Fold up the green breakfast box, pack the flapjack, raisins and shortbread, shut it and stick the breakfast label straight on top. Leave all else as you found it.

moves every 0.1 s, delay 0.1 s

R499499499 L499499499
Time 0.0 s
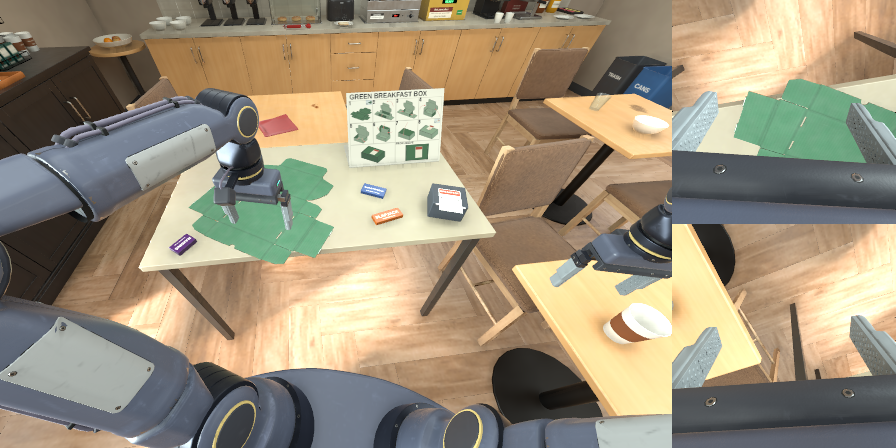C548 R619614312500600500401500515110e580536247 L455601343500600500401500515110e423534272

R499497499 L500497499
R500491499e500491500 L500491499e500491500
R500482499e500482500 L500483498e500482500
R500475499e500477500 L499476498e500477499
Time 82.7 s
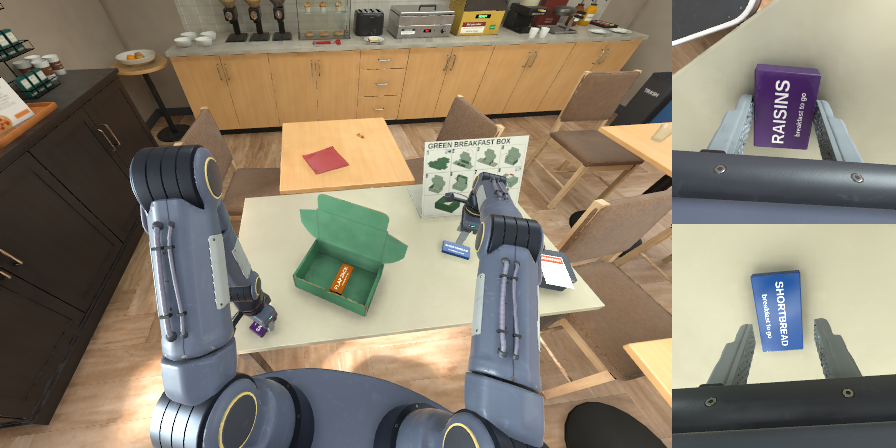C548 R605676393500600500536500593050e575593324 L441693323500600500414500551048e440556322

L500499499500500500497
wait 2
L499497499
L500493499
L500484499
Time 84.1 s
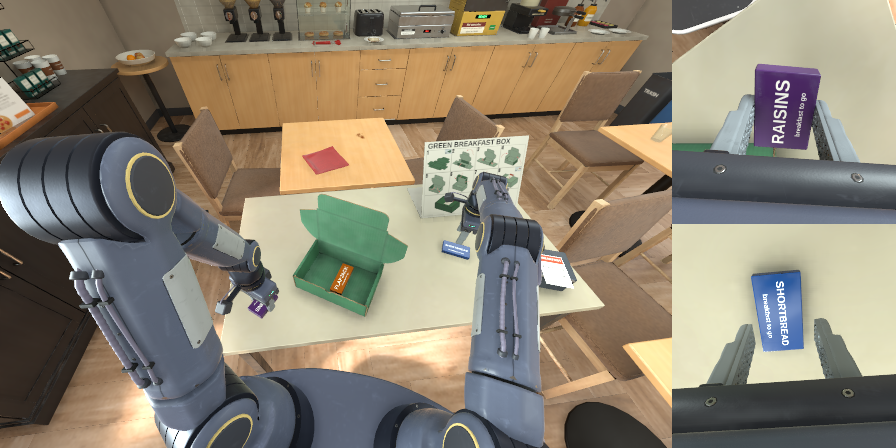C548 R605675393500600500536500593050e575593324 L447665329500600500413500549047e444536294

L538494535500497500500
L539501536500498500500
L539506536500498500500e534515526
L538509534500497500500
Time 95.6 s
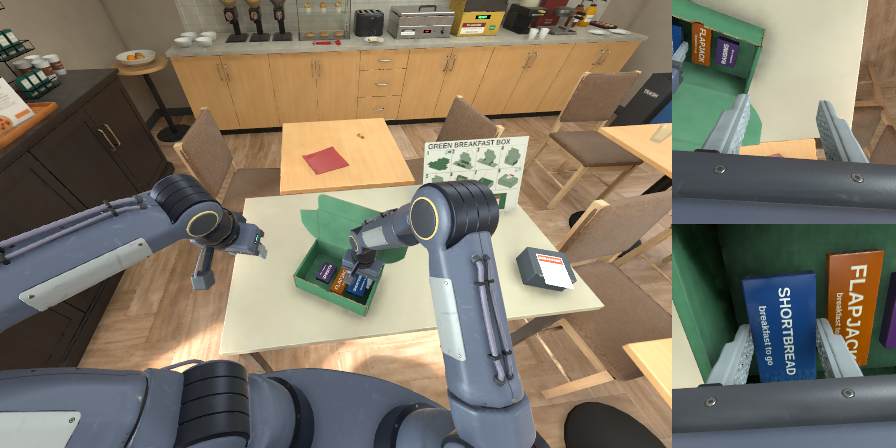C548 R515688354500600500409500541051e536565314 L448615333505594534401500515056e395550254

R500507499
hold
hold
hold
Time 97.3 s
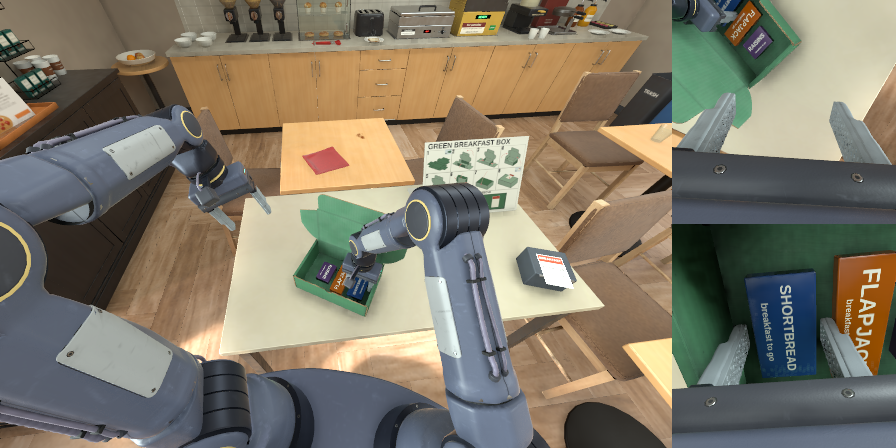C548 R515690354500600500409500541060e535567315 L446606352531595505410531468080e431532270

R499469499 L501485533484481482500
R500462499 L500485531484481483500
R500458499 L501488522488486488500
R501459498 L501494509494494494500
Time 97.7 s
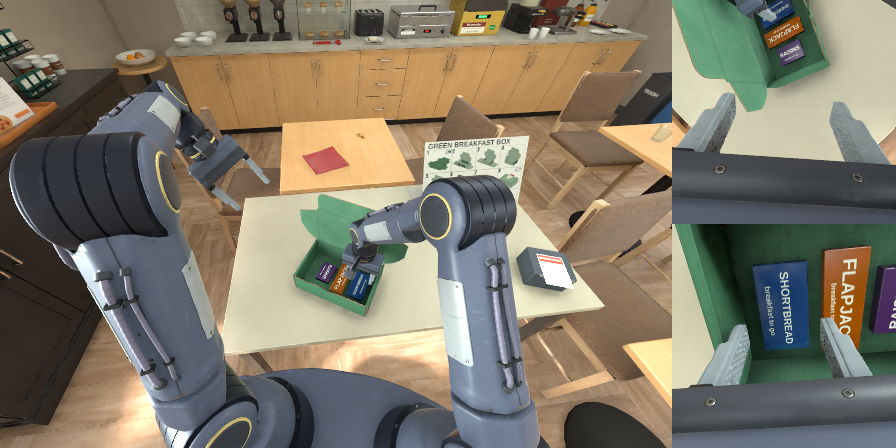C548 R515677354500600500409500541060e538559310 L446600366552585496432539438080e445536294

R503459493498507503500
R506458487496515507500
R508456484495520509500 L502499498
R508455483494521510500
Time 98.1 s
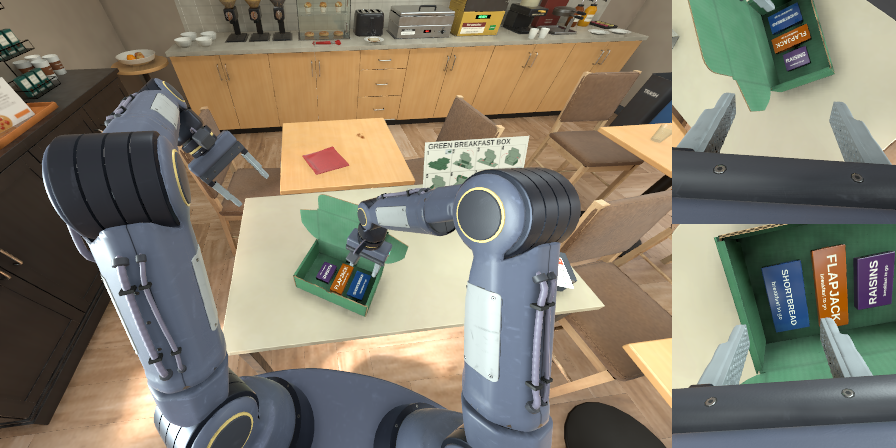C548 R516659350493600497415496553060e544549301 L446600367555583494434539436080e445538299

R507455483494521510500
R507455483494522510500
R507455484495521509500
R507455484495521509500
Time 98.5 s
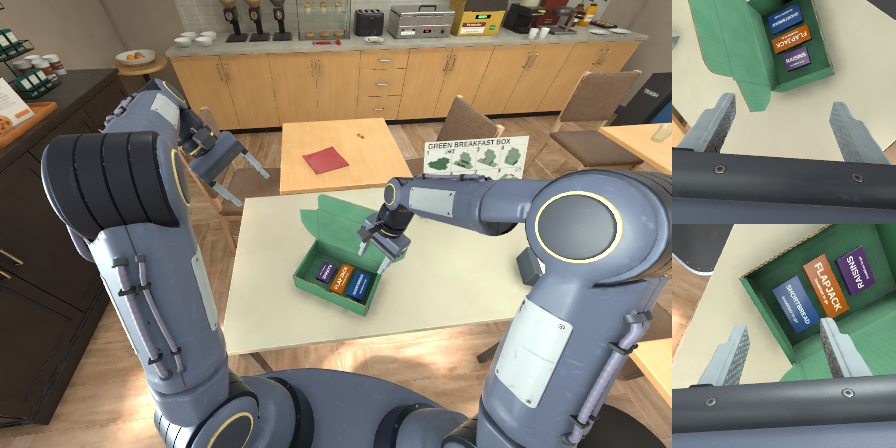C548 R519640344477597494437490577060e555541288 L446600367555583495434539436080e445538299

R505467488496515507500
R502486494
R500498499499501501500
hold
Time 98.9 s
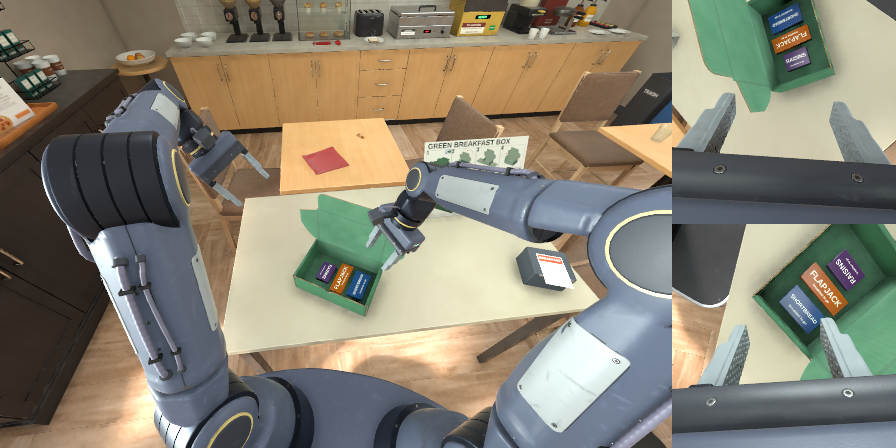C548 R520629340469595494452489587060e561536278 L446599367555583495434539436080e445538299

hold
hold
L501499498
L501499498
L501498498
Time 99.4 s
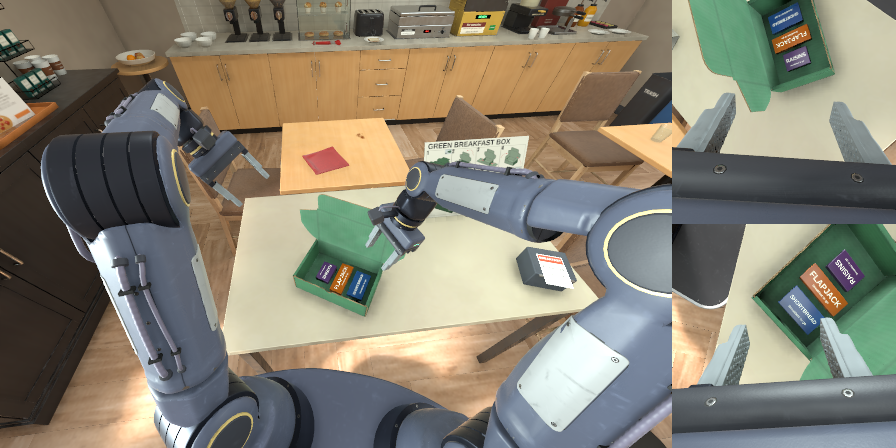C548 R520629340469595494452490587060e561537278 L446600367555583495434539436080e445538299

hold
hold
hold
B500502498
B497511487
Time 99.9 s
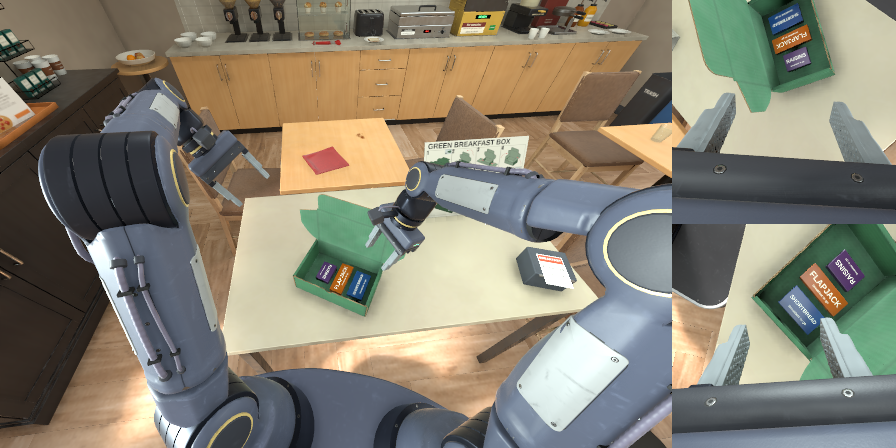C548 R520629340469595494452490587060e561537278 L447599367555583495434539436080e445538299

B494525470
L498500498 B492539452
B491548442
B491551439
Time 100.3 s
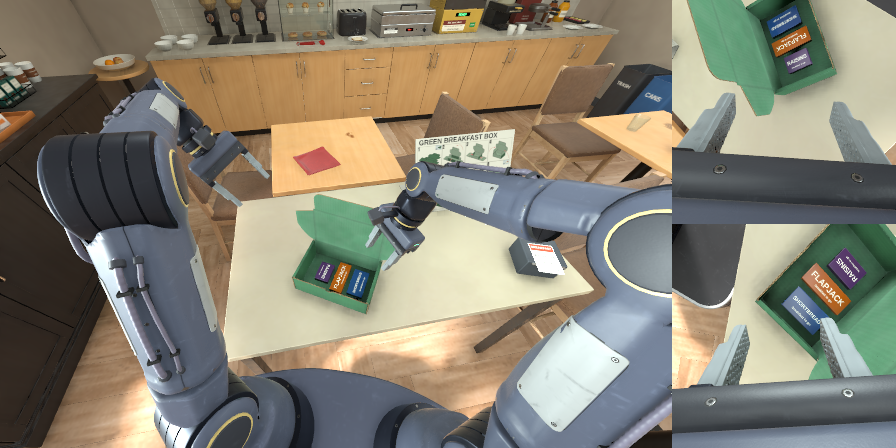C548 R520629340469595494452489587060e560536278 L446599367555583495434539436080e444538299

B491546443
B493537453
B495523471
B498510488
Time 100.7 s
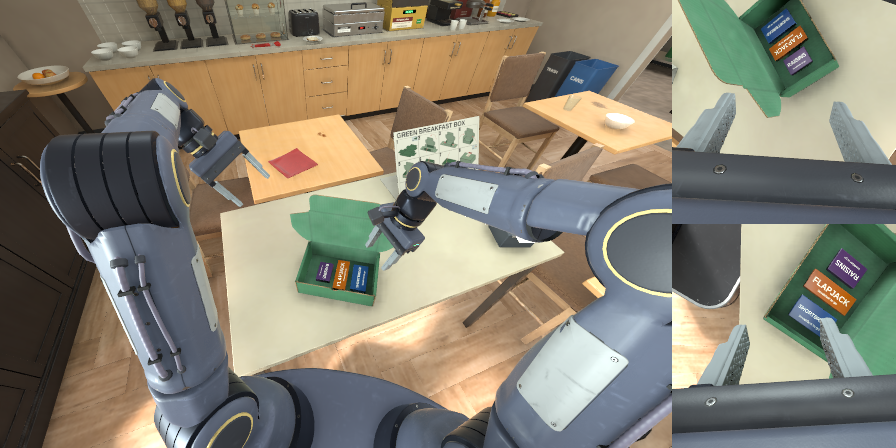C548 R521629341469595494452490587060e562537279 L447600367555583495434539436080e446538299

hold
hold
hold
R498499498
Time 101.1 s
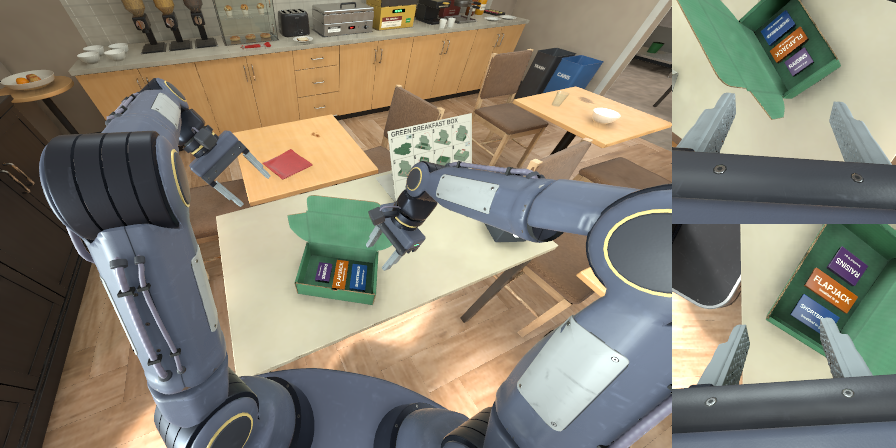C548 R521630341469595494452490587060e561537278 L447599367555583495434539436080e445538299

hold
hold
hold
R505481509498507503484 L501516511494493494500
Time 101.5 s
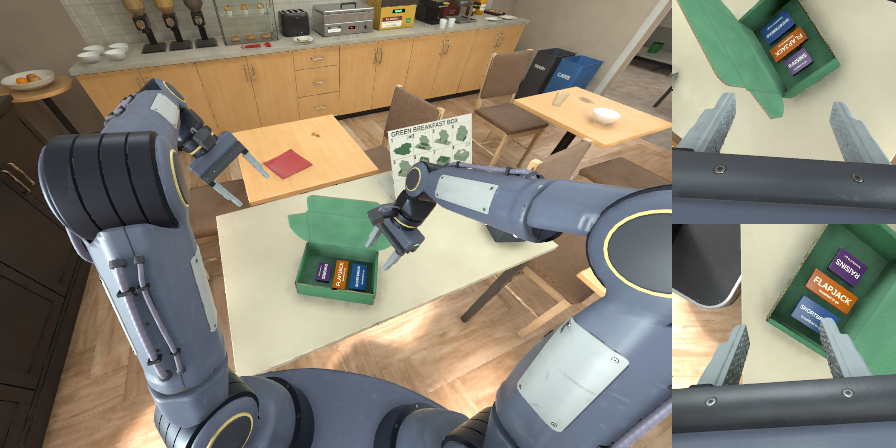C548 R520629340469595494452490587060e561537278 L447599367555583495434539436080e445538299

R509462519496514506500 L502533522488487489500
R513458530496517508500 L501543529485484487500
R516465535495518508500 L501542529486484486500
R519477539495518508500 L501541528486484486500
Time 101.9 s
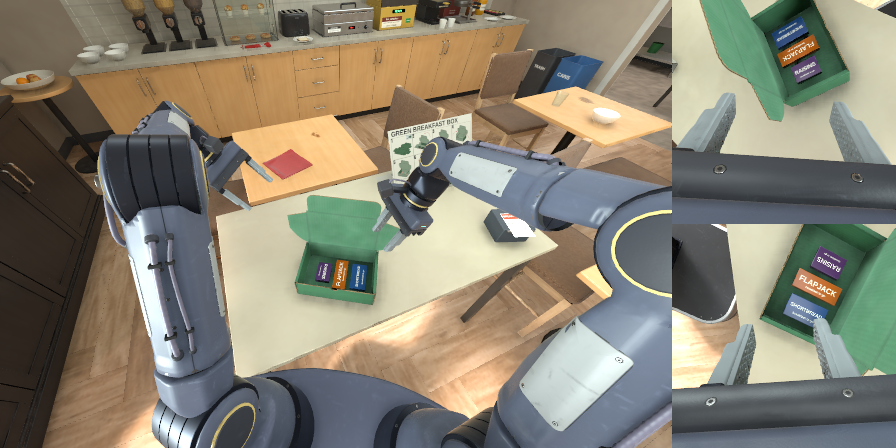C548 R523618348461592496467490594044e563537278 L447611375566575492450536422080e444547312

R521489542496517508500 L501540529486483486500
R521506542496517508500 L501540530486483486500e487545535
R519521539495517508500 L501539529486484486500
R516533534496517508500 L501539529486484486500
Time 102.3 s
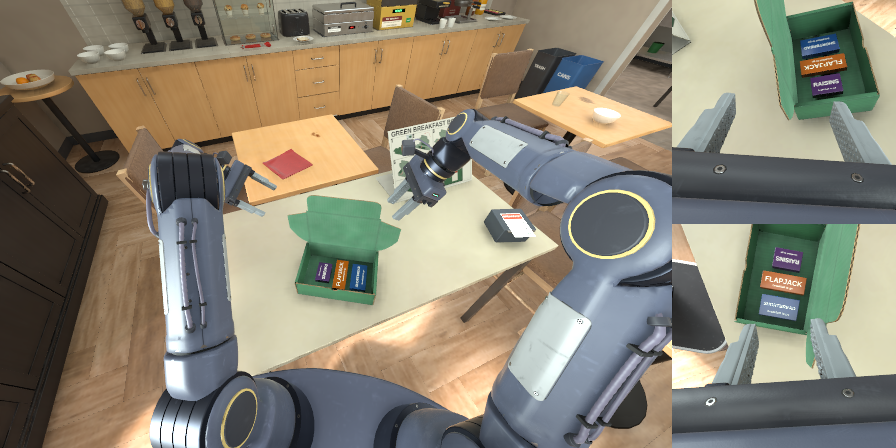C548 R532613365450587501493495600044e564542289 L447628388581558496477525406080e439564329

R513536526496516507500 L501539529486484487500
R508524514498511504500 L501540530486483487500
R503508504 L500537529487484487500
R500499499 L500522517492490492500
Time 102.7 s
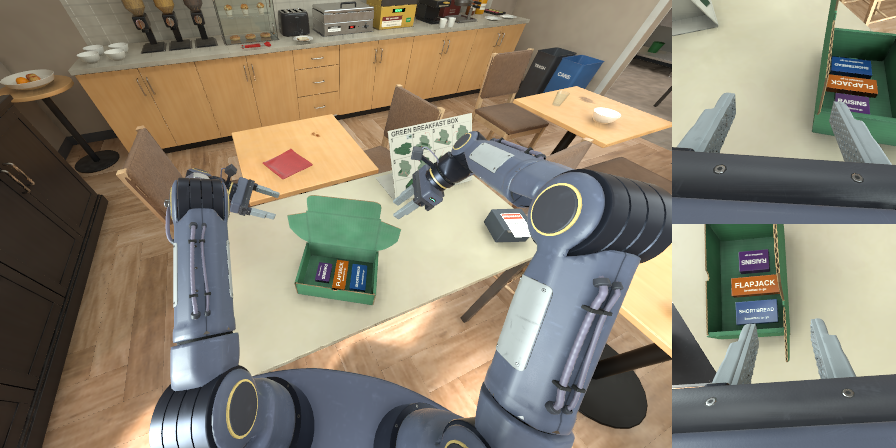C549 R537626377443582507515502599044e566550299 L448646400591541505503506400080e431585338

L500506505498496497500
hold
L501499499
hold
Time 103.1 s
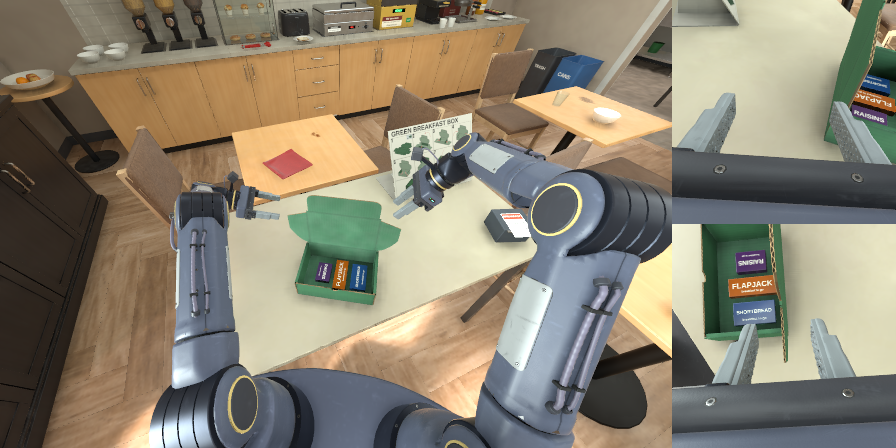C548 R537626377443582508516501599044e566550299 L447652405593534511513498401080e428593340

hold
L501499499
L501499500
hold
hold
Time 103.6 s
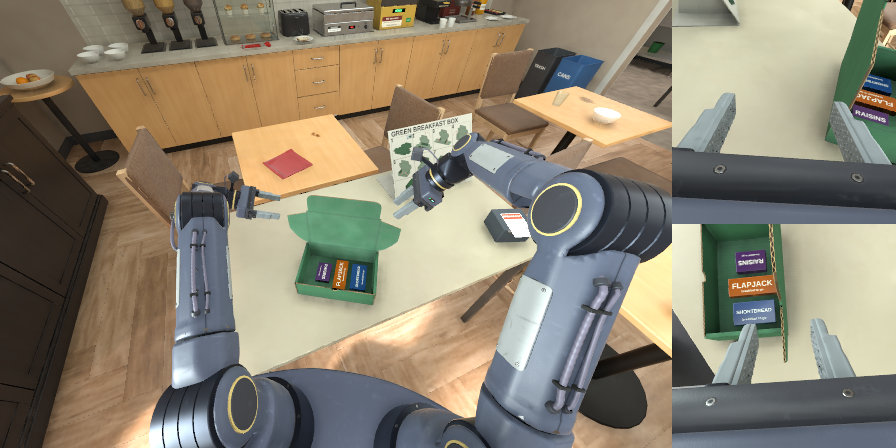C549 R537626377443582508515501599044e566550299 L448652406593534511513499401080e428593340

hold
R493511498 L503499498
R485523498 L505499497
R481528499 L506499497
R482526501 L506499497
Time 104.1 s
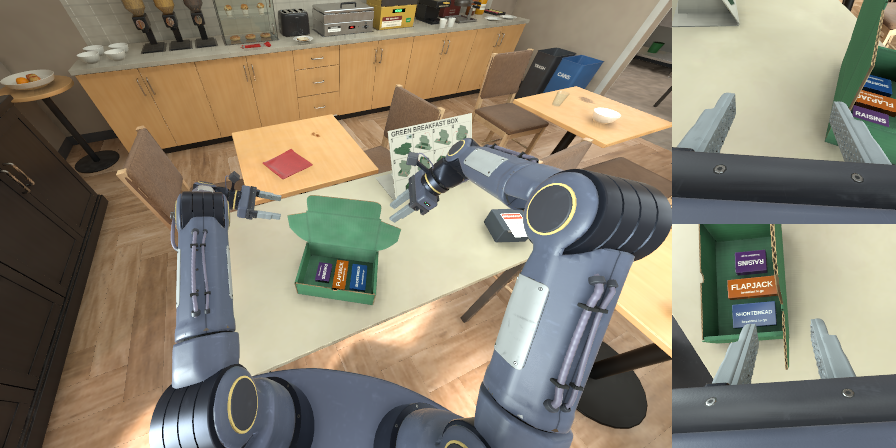C548 R534630377443582508515501599044e565551300 L448652405593534511513499401080e428592340

R483524501 L506498497
R483524501 L506498497
R486519501 L505499497e506500502
R490513500 L505499498500501500500
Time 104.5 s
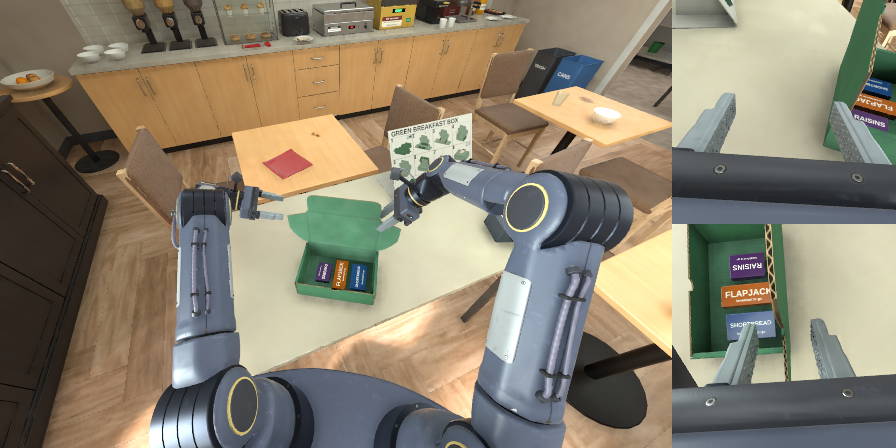C549 R526641378443582508515502599044e563555305 L451652405593534511513499401080e430590340

R495507499
hold
hold
hold
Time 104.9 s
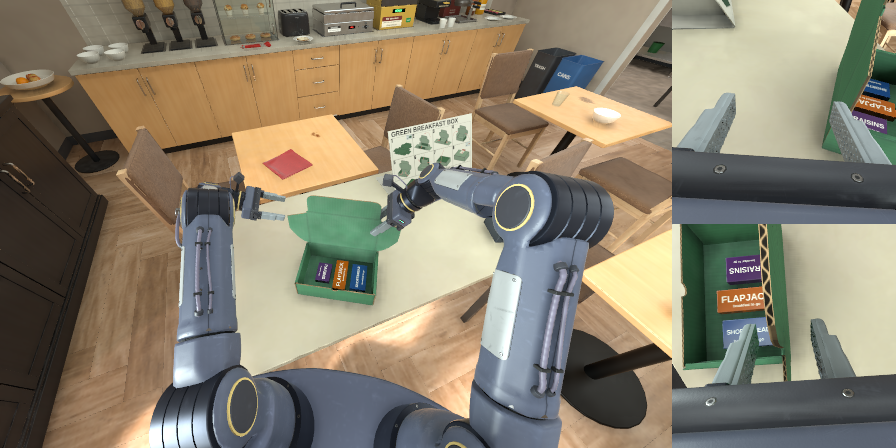C549 R524646378443582508515501599044e561556307 L452652404593534510512499401080e431591340

hold
hold
R502499499
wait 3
R500499498500500501460 L507499497
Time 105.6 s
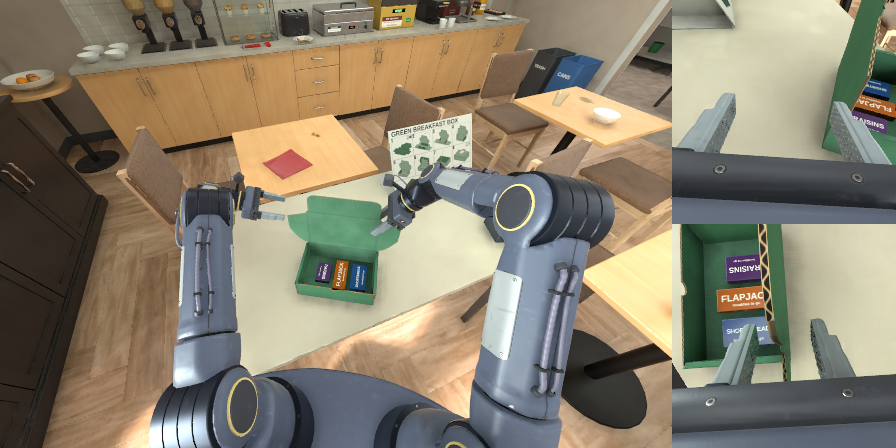C549 R524645378443582508515501599044e562556306 L452652404593534510512499401080e431591340

R500499498500500501460 L514499495
R501499499500500500460 L518499494
L517499494500502500500
L514498492
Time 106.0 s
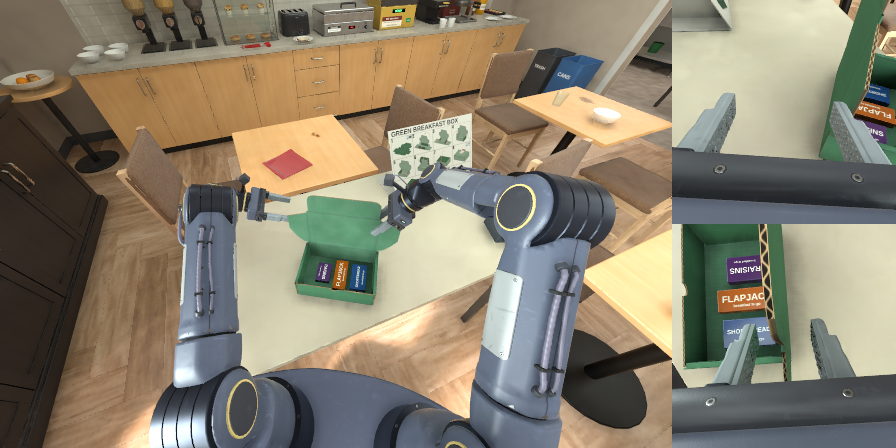C549 R524645378443582508515502599042e562556307 L457652403593534510511499401080e434588340

R500500499500500500465 L511499488500503500500
L508499482
L507499477500503500500
L510498476500504500500e510489497
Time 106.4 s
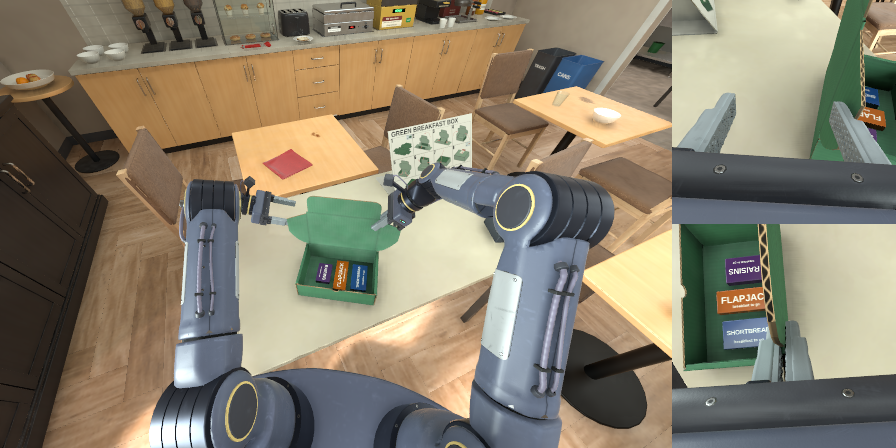C549 R524645378443582507515502599003e562556307 L461652397594534507508499400080e437585339

L514499477500505500500
L519499478499506500500
L523499481499507500500
R497499500 L526499485500508500500
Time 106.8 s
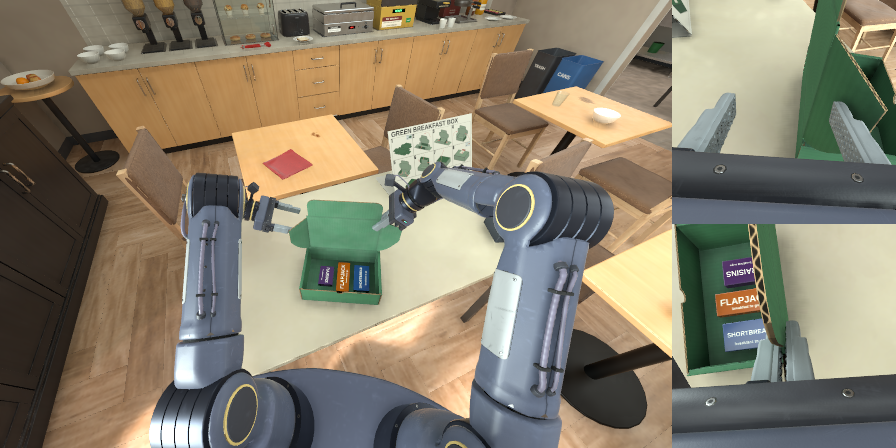C548 R525645378443582506513502599003e562557307 L466652389594534500500498400080e440580338

L527499489500509500500
L526499493500508500500
L522499496500507500500
L513499498
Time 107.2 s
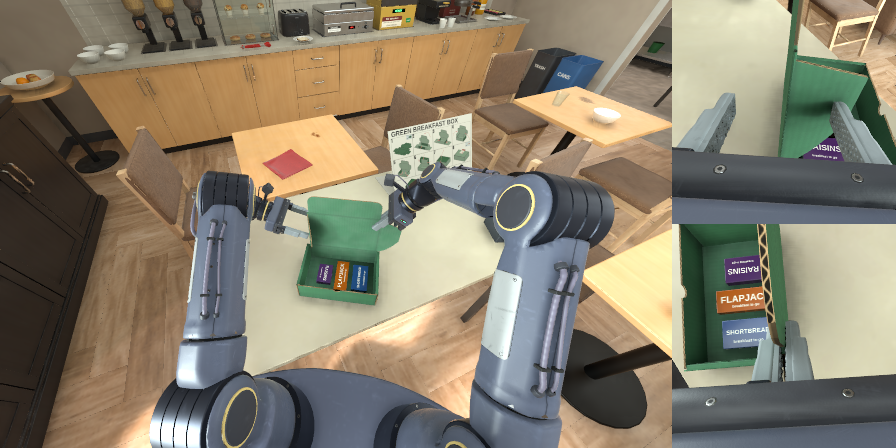C548 R524645378443582507515502599003e562556307 L476652385593535488488499401081e445579338

hold
L501499499500500500500
hold
L501499499500500500460
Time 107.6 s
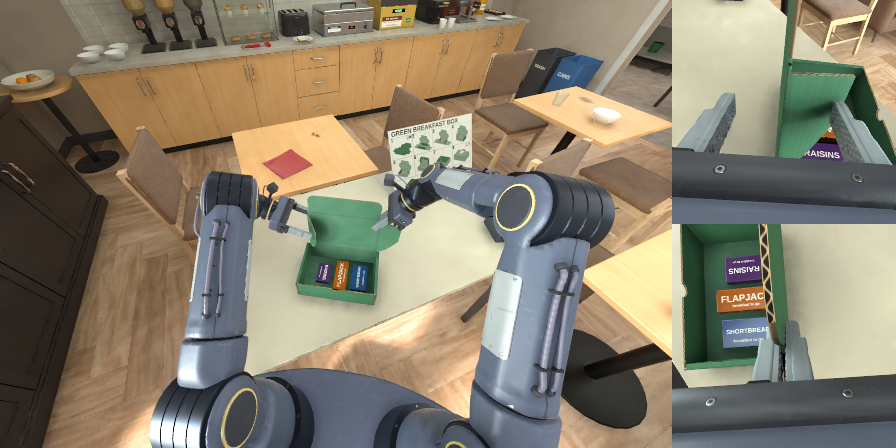C549 R524645378443582508515502599003e562556307 L478651385593535486486499401081e447579338

L502499499500501500460
L503500499500502500460
L503500499500502500460
L503499498500502499460
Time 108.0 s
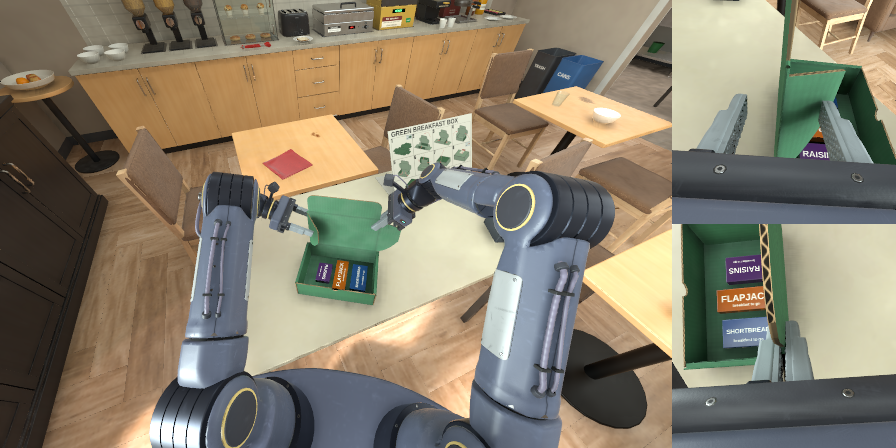C549 R524645378443582508516502599003e562556307 L479652385592535484483498401054e447580338

L503498499500502499460
L503499499500502500466
L503499499e505505502
L503499498500502500500
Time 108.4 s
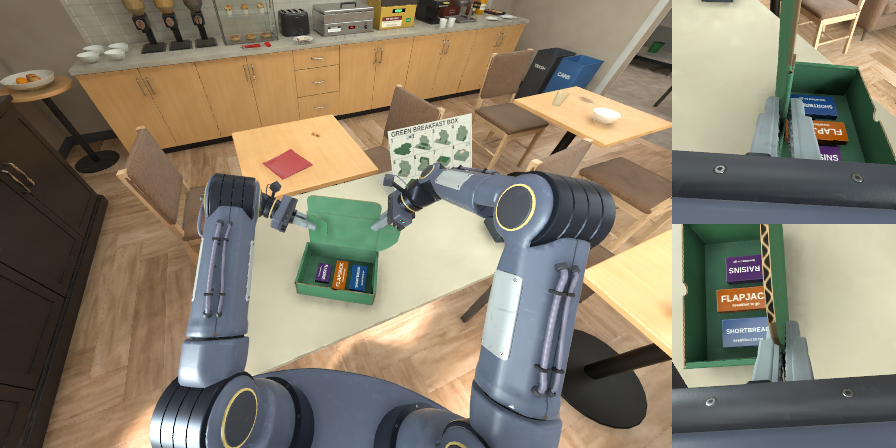C549 R524645378443582508515502599003e562556306 L480652385592534481480498402007e447581339

L504499498500503500500
hold
L503499497
L503499497500501500500
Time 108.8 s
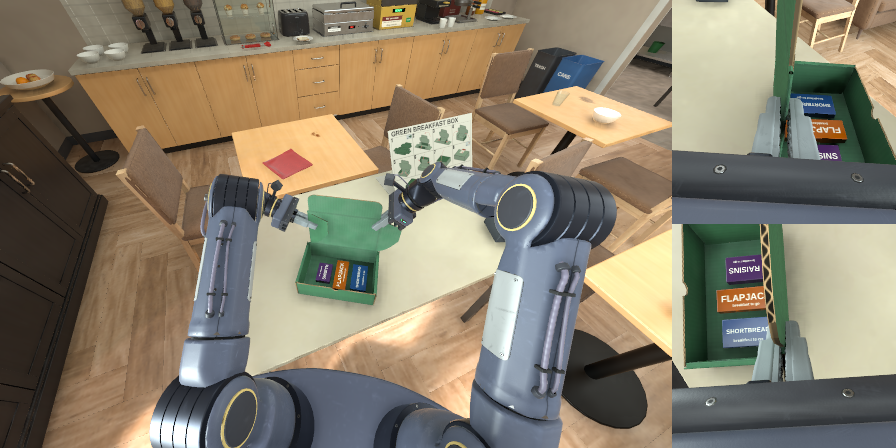C549 R524645378443582507516502599003e562556306 L480651385591534479478498402006e449582339

hold
hold
R498499499500500500535
hold
hold
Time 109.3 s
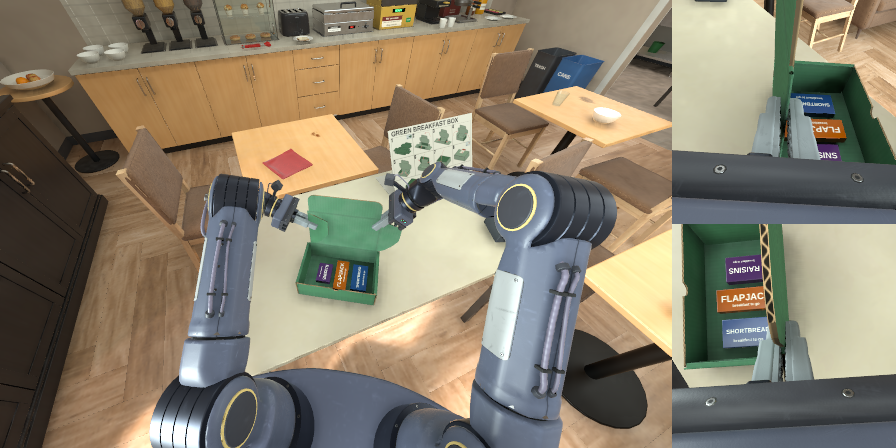C549 R524645378443582507516502599003e562556306 L481651384591534478478498403006e449582339

hold
L500499499
hold
R501499499
hold
R502499499
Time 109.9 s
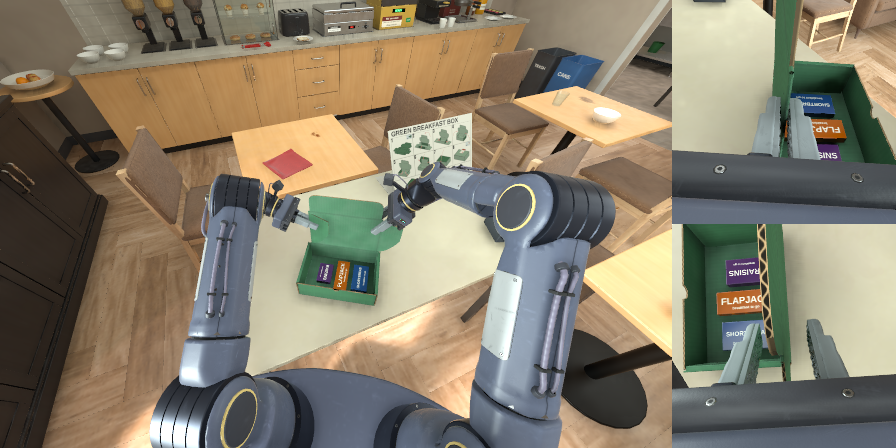C549 R524645378443582507515502599038e562556306 L481651384591534478477498403006e449582339

R506501498
R513504497
R524506492
R533507488
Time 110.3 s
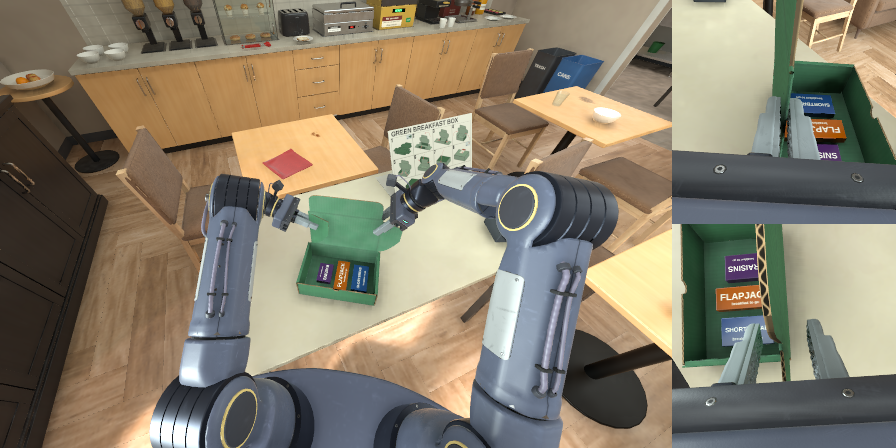C549 R527646378443582507516502599038e563556306 L481651384591534478477498403006e449582339

R536506486
R531505484
R519502481
R507501478
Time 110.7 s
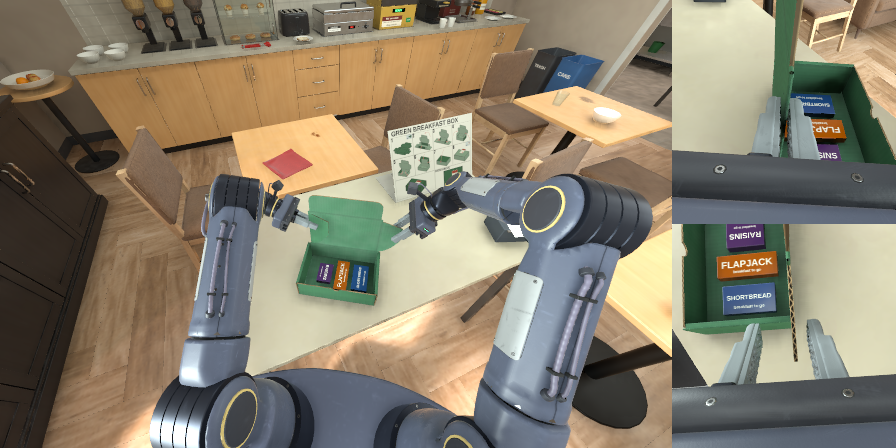C549 R540649373443582508516502599038e570556303 L481651384591534478477498403006e449582339

R497499477
R492499478500500500500
R486499481
R482499483
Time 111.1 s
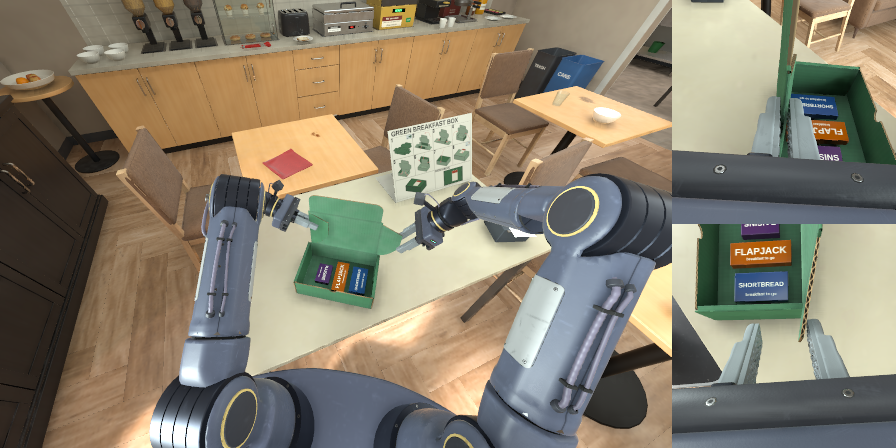C548 R541649364443582508516501599038e572551298 L481651384591534477476498403006e449583339

R479499486501500500500 L501499499501498500500
R476499488503500500500 L501499498503498499500
R476501490506499500500 L501499494507498499500
R477503492510499499500 L501500491511498498500
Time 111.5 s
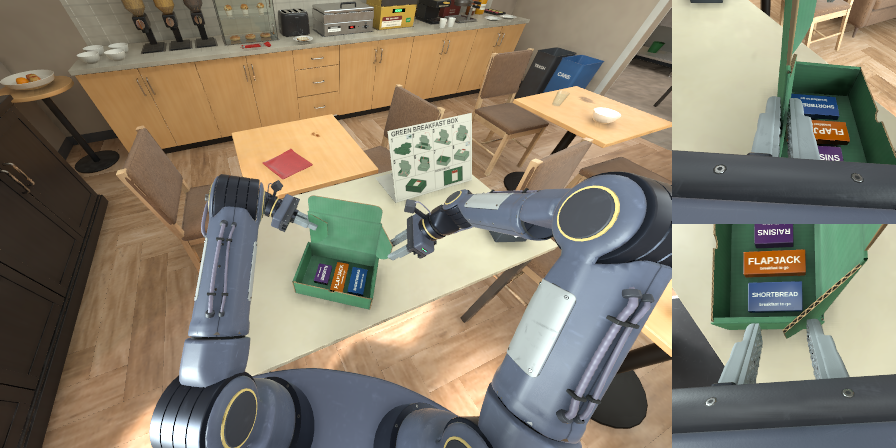C548 R533649358444582510517500599038e570548294 L480651384591534477476500403006e449582339

R482506492516499498500 L500501487516498497500
R487509491520500497500 L499503484519499497500
R493510491518500497500 L499503484518499498500
R497509492515500498500 L500504487516500498500
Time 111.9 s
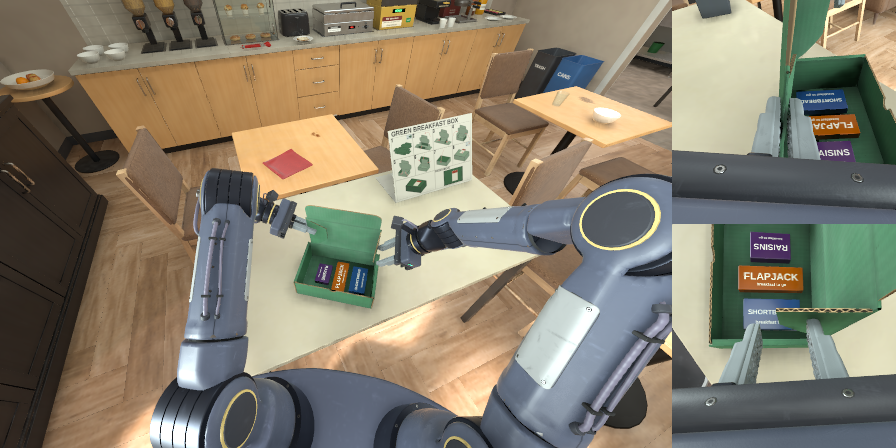C548 R526652355446580526516479596037e573546290 L480652379593534485477520405006e448576337

R498509493513500499500 L501504489514500498500e501493497
R498510492512499498500 L501505488514500499500e501494497
R498513490511499497500 L501506489513500499500e499496498
R499512491511499498500e561555501 L501506490512500499500e498498498
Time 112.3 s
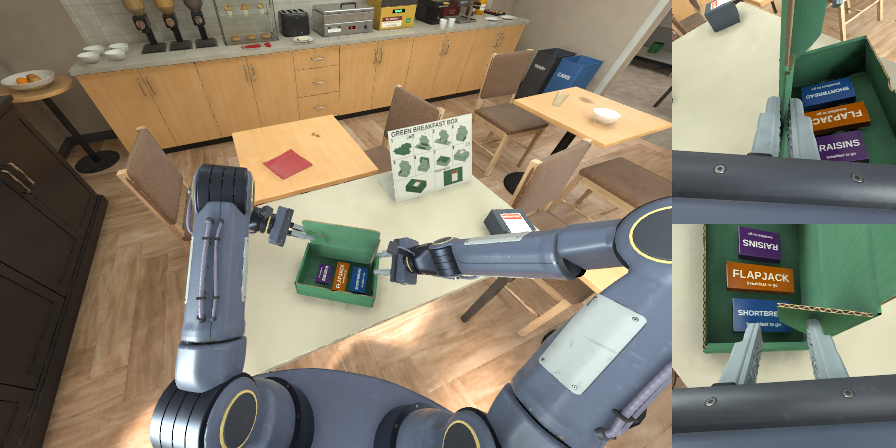C548 R525656352449575542515459590037e588552289 L479653375594534493479540411006e447573335

R499510493511499499500e558562500 L501506491512500499500e498499499
R499508495511500499500 L501506491511500499500
R497509495512500498500 L500507490512500498500
R497513494515499498500e528564501 L500509489515500498500
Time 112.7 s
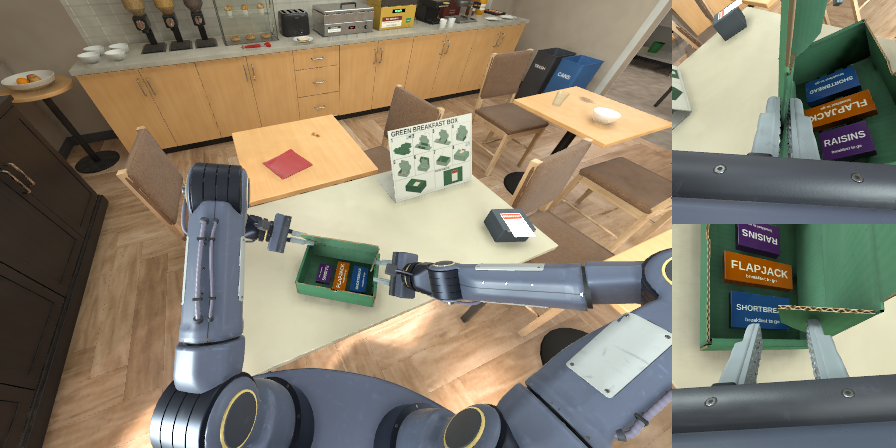C548 R525661349451569554513445582037e611576289 L479655372595532498480555419006e445572334

R496514494516499498500e523567500 L499510488516500498500
R497509496511500499500e512545500 L500507492510500499500
Re504515501 L501503496504500500500
hold
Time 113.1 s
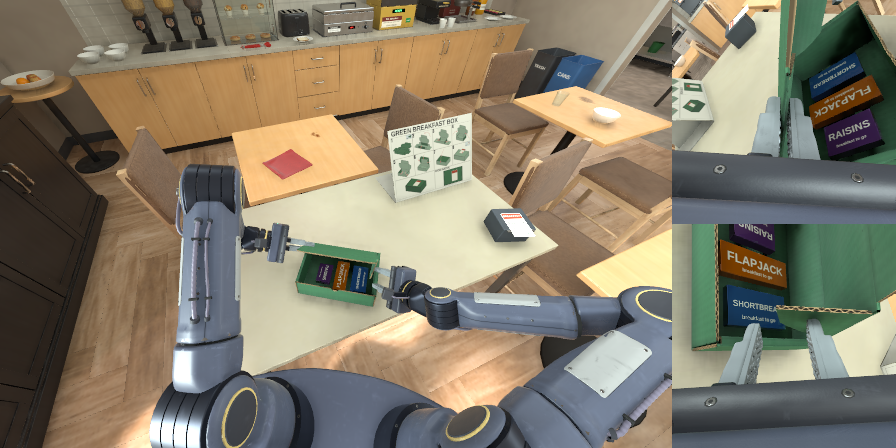C548 R525666347453558566512430570037e621600288 L478658368596528505482570431006e442572334

hold
R506495494500497498463
R514488489499494496500
R518478486499490493500
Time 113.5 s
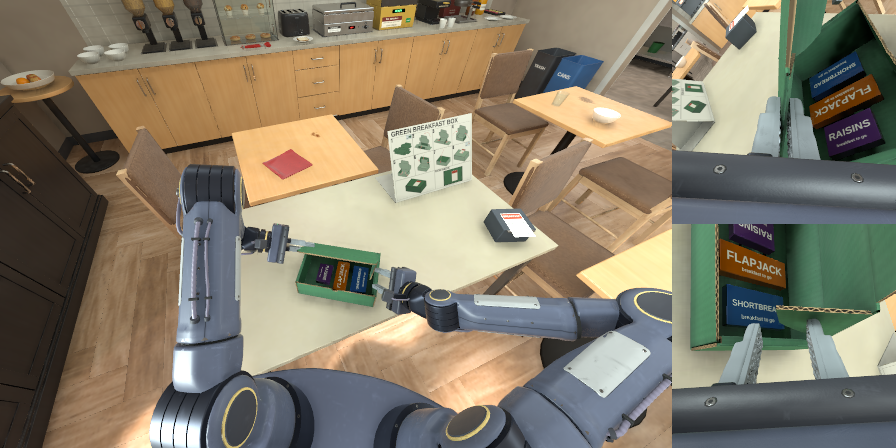C548 R526665346453559566510429570037e621598287 L478658368596528504482570431006e442572334

R516471487498487490500
R511466492498485488500
R505464499498485488500
R500465505498486489500
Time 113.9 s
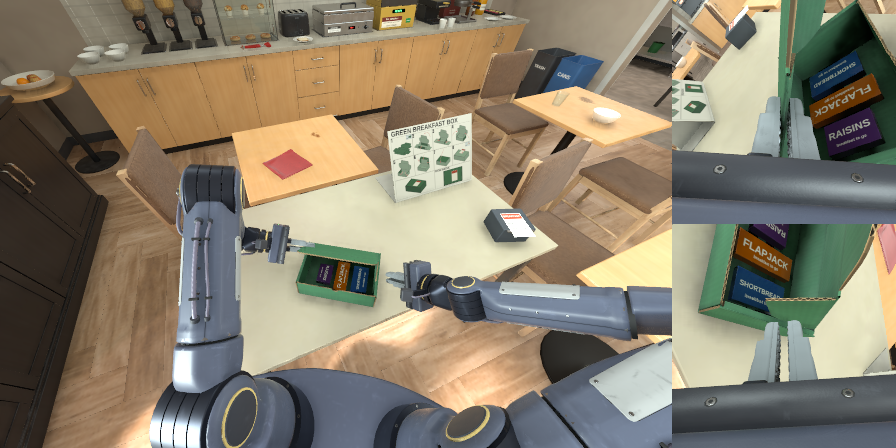C548 R532654342451567556488431571000e611565275 L478658368596528505482571431006e442572335

R496467508499487490500e438447487
R494471509499488491500e455469491
R492476509498488490500e468482496
R479480509498484487500e470488507
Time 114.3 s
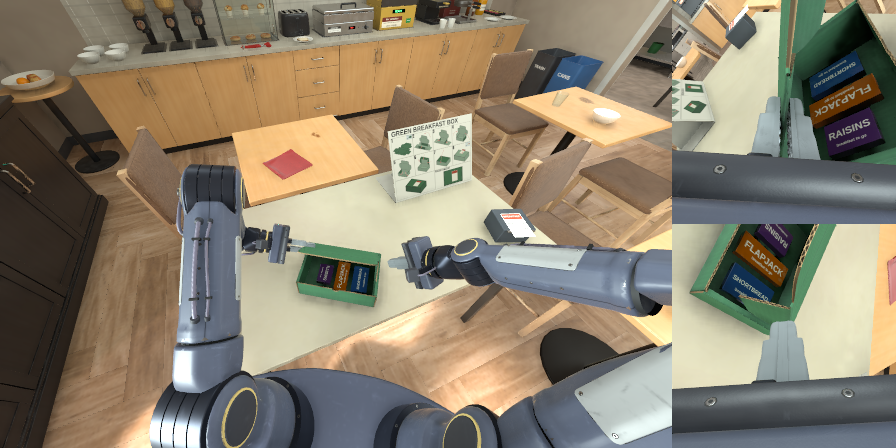C548 R531641345451575545464436568000e587542269 L479658368596528505482571431006e443572335

R463484510498480484500e467492519
R450490509498478482500e462496529
R445496506498479482500
R443499505498478482500
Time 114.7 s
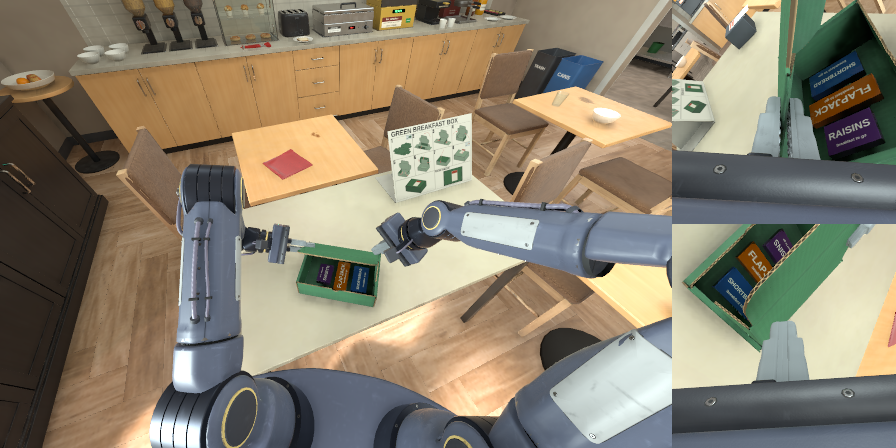C548 R518634349459586530435449556000e573538275 L479658368596529505482571431006e443572335

R445501504498478483500
R446502503498479483500
R452502502498481485500
R462504504498484487500
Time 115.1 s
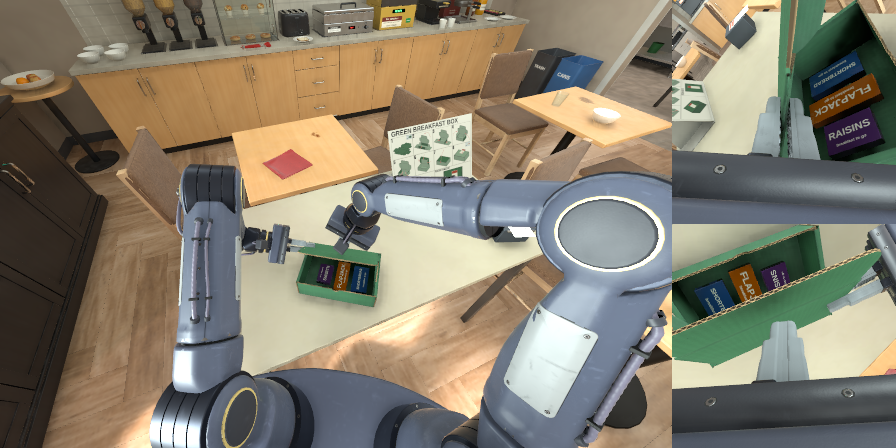C548 R495635351475595517410471533000e554541289 L479658368596529505482571431006e443572334

R475507504499488490500
R485513495500492494500
R493518484502497498500
R497524476503500500500 L500501498501500500500
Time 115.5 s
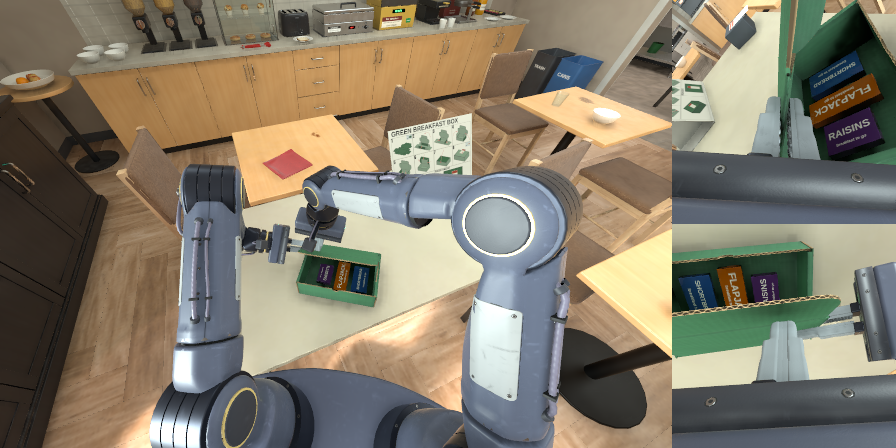C548 R483638352488599511402486516000e540546296 L479659368596528505482571431006e443572334

R497528474504501500500 L500501498502500500500
R498533477504501499500 L500500499503499499500
R499535484504501499500 L499500500503498499500
R501536494503501499500 L499501499505498498500
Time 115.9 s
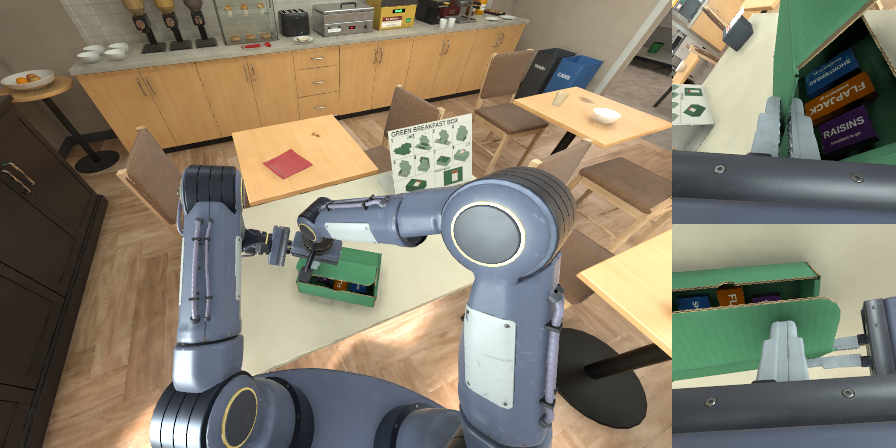C548 R481649344489598518402486515000e535544293 L479660366596529504481573435007e443573335

R503534503503501500500 L500502497507499498500
R504530507503501500500 L501503496508499497500
R504526508504501499500 L501504494510500496500
R503522506 L500506492512500497500
